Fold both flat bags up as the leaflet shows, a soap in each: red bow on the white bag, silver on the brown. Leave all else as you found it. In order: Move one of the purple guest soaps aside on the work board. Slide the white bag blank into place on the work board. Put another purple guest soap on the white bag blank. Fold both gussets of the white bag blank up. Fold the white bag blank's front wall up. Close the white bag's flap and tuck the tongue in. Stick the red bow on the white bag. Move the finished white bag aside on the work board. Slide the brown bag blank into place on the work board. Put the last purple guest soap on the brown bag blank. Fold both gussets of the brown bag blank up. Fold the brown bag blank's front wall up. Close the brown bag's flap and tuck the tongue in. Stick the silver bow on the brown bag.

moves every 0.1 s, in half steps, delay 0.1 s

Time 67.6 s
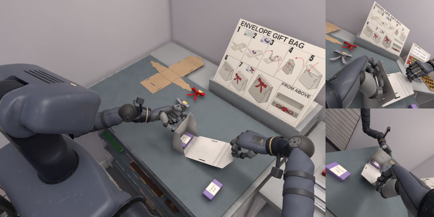C546 R554696368468592523426461554000t516541623i522552625m504553625r488548622l472549609e556670277 L506688403575537446441500419014t517474606i518433607m507456574r490460566l478461559e377690402

R510514492515500521500t500498500i500502500m500502500r500502500l500502500
R505506496t500497500i500503500m500503500r500504500l500504500
R504502498t500496500i500504500m500504500r500505500l500505500
Rt500488501i500513500m500512500r500519501l500517500
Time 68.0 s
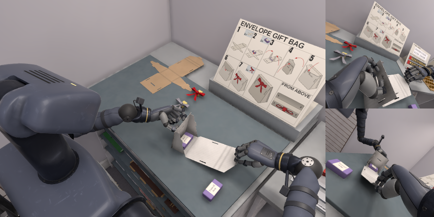C546 R556699367457585532432447550003t516538623i522555625m504556625r488551622l472552609e554673277 L506688403575537446441500419014t517474606i518433607m507456574r490460566l478461559e377690402

Rt500488501i500513500m500512500r500515500
Rt499491501m500509501r500509499l500510500
Rr500505499l501507500
hold
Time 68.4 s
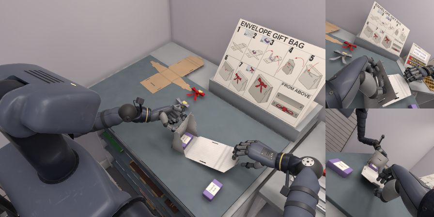C546 R556699367457585531432447550028t515526624i522568625m504568625r488566621l472568609e554672277 L506688403575537446441500419014t517474606i518433607m507456574r490460566l478461559e377690402

Rt500499500i499501500m500501500
R496502500 L499500497
R489504502 L500500493
R475508513
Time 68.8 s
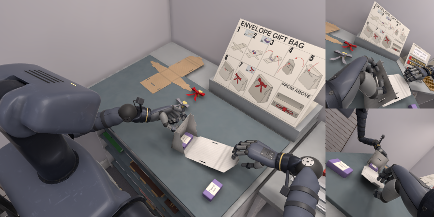C546 R555699367457585531432447550030t515525624i521569625m504569625r488570621l473572609e554673277 L506688402575537446441500419014t517474606i518433607m507456574r490460566l478461559e377690401

R460510525 L499500497
R464494522
R476470515
R481444511e513482499
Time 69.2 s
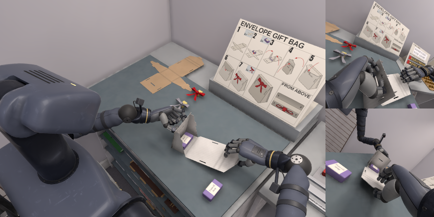C546 R548699371457585531432447550030t515525624i521569625m504569625r488570621l473572609e553674278 L506688402575537446441500419014t517474606i518433607m507456574r490460566l478461559e377690401

R476426515 L500500500500498500500
R467420522499498497500
R461422527497498493500
R454428535495500492500
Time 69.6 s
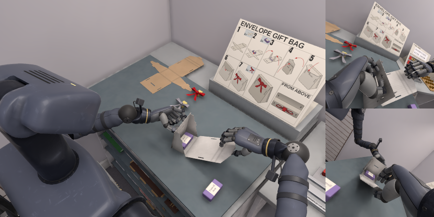C546 R543684375458586530430449550030t515524624i521569625m504569625r488570621l473572609e556669280 L506688402576537446442500419014t517474606i518433607m507456574r490460566l478461559e378691400

R447434537494500494500
R444440540494500494500
R439448544495500492500
R435458546495500492500e505474551 Li499500500
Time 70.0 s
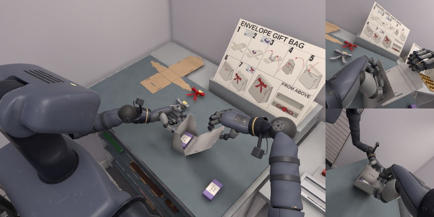C546 R532671383463589526428455552030t515524624i521569625m504569625r488570621l473572609e558665289 L506688402576537446442500419014t517474606i518433607m507456574r490460566l478461559e378691400

R431466548495500492500
R430474550495500492500
R427482551495502492500
R426490552495502492500
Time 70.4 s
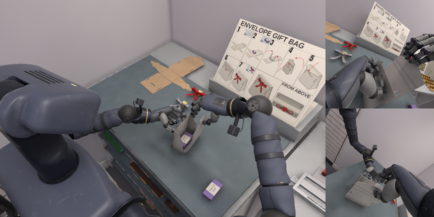C546 R517664394468592522425461554030t515524624i521569625m504569625r488570621l473572609e557660302 L506688402576537446442500419014t517474606i517433607m507456574r490460566l478461559e378691400

R426498552497500493500
R439506544
R452510534 L498502499
R461518527 L498512499496500495500
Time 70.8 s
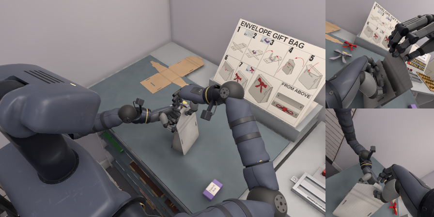C546 R503664404472594520424466555030t515524624i521569625m504569625r488570621l473572609e552659314 L506688402576537446442500419014t517474606i517433607m507456574r490460566l478461559e377691400

R465528525500500500500 L497526501492500490500i500500501
R470536521 L496536502490502486500i500499501
R478540516 L496536502491502487500
R486542510 L498522503494500491500
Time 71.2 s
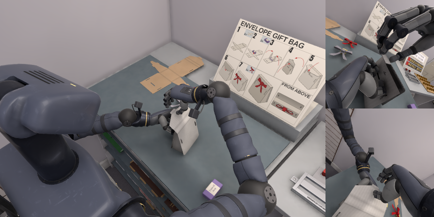C546 R497669408472594520424466555031t515523624i521569625m504569625r488570621l473572609e549661317 L505692402577530444441500419014t517474606i517433607m507456574r490460566l478461559e375691400

R492536505t500500501i500502500m500502500r500502500l500502500 Lt500497500i500503501
R496498502496500495500e503482509 L492500505t500495500i500505500
R497454501491500487500t500498500i500501500 L481498511
R510438492489500481500 L466498523t500497500i501505500
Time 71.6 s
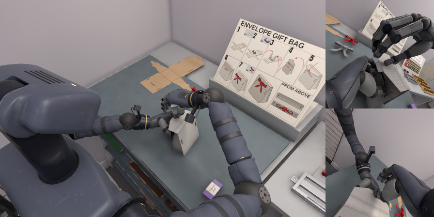C546 R495673410474595518423469555033t515524625i521571625m504571625r488571621l473574609e548659320 L504695403578526444442500419009t517471606i518436608m507456574r490460566l478461559e372688401

R526452478484500478500 L457498530i500505500
R543470466482502476500 L464496527t500498500i500505500
R550484459482500476500 L475498517t500497500i500505500
R544492464487500480500 L486498510t500497500i501505500
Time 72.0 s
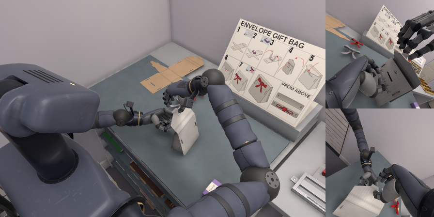C546 R501665404491599507420488558034t515522624i521571625m504571625r488572621l473574609e553648320 L496694409579526444442500419003t517468606i518442608m507456574r490460566l478461559e365678407

R533494474490500486500 Lt500497500i501505500
R517498485494500491500 Lt500497500i500505500
Lt500497500i500503500
Lt500497500
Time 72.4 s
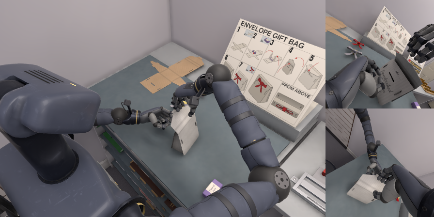C546 R508664399500600500419500559034t515522624i521571625m504571625r488572621l473574609e554645319 L495694410578526444442500419000t517464606i519448608m507456574r490460566l478461559e364677408

Lt500497500
R500500500 Lt500496500
R500520500500498500500 Lt500495500
R500544500 L501500498500498500500t500499499i500502499
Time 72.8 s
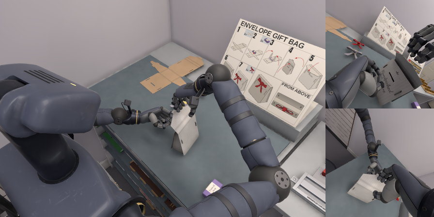C546 R508664399500600500419500559034t515522624i521571625m504571625r488572621l473574609e554645319 L495694410578526444442500419000t517461607i519448608m507456574r490460566l478461559e364677408

R495558504 Lt501498498i501504498m500500498r500499498l501499498
R490560508 L500502496m500500497r500500497
R487554509 L505502496m500500497r500500497l501500497
R492548505 L510504492m500500497r500500497l500500498
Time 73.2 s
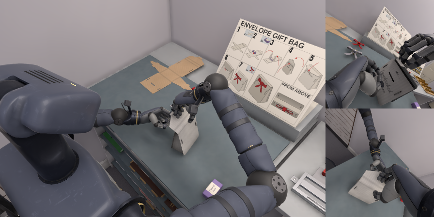C546 R506676400500600500419500558034t515522624i521571625m504571625r488572621l473574609e553652318 L495694409579526444442500418000t518460606i519449608m507456571r490460564l479460557e364679406

R499536502 L516504489t500498499
R504526498 L520504487m500500498r500499498l500499499
R504516498t500501500 L518502488
R501508498 L514502490i500502499
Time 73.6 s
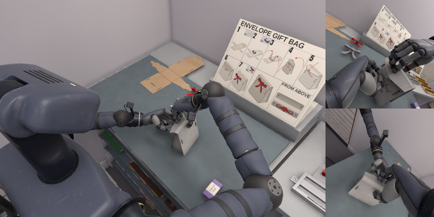C546 R506683400500600500419500558035t515521624i521571625m504572625r488572621l473574609e552655317 L499695407579526444442500418000t517460606i520449608m507456569r490459561l479460555e368684403

Rt500502500 L514498490
R500502500 L516496489
L516492489t500499499
R500504500m500499500 L514492490502498501500
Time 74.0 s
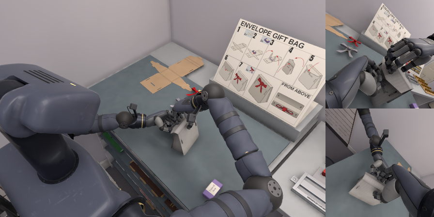C546 R506683400500600501419500558035t515522625i521571625m504572625r488572621l473574609e552655317 L501695405579526444442500418000t517460606i519449608m507456568r490459561l479460555e370687401

R501506498 L513496491
R501510498t500503499i501500500 L510502492500500500500i501502498
R501512498 L509502494
R501512498i501500501 L508502495t500498499
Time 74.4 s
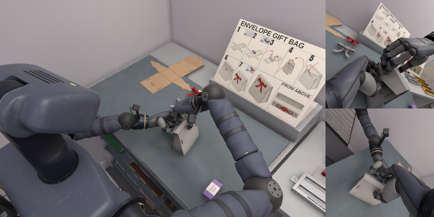C546 R506684400500600500419500558034t515522624i521571625m504571625r488572621l473574609e552656316 L504694403579526445443500418000t517461606i520449608m507456568r490459561l479460555e373691398

R501512498t501503500 Lt501497499i500502499
R501510498
R501508498 L501494498502500501500
R501508498i499499499 L501492498
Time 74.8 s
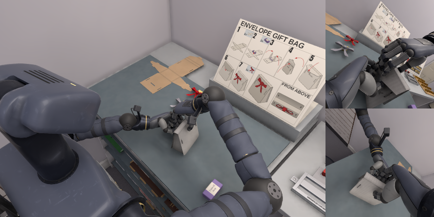C546 R506686400500600501419500558035t515522624i522572626m504571625r488572621l473574609e552657316 L505695402579526445443500418000t517460606i519449608m507456568r490459561l479460555e374691398

L500494500
hold
R501508498t500504500i499498500 L499502502
R503510499 L496508502498500499500l500500499
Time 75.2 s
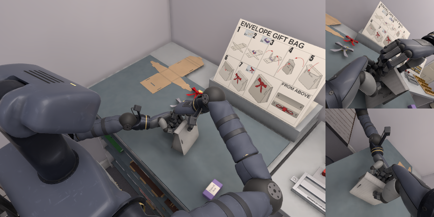C546 R506686400500600501419499558035t515522624i521572625m504572625r488572621l473574609e552657316 L505694402579527445443500418000t517460606i519449608m507456568r490459561l479460555e374691398

R503512499 L495512504m500500499
R503512499 L494512506i501503498
R500510500 L489508510
R500508500t500504500i500498500r500497500l500497500e503496499 L482506512
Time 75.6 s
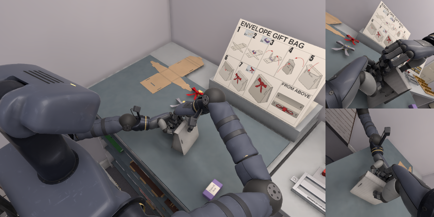C546 R507688400500600500419500558033t515523625i520571626m504571625r488572621l473574609e552658315 L504696403579526444443500418000t518460606i520449608m507456567r490459560l479460554e372690399

R504506498t500507499i501496500m500498500r500494500l500494500 L468498520t500497499r499500499
R507504497i501497499l500494500 L459492526i500503498
R504502498t500507498i500496499m500498499r500495500l500495500 L470492521m500499499l500500499
Rt500506499m500498499r500499500 Lr500499499
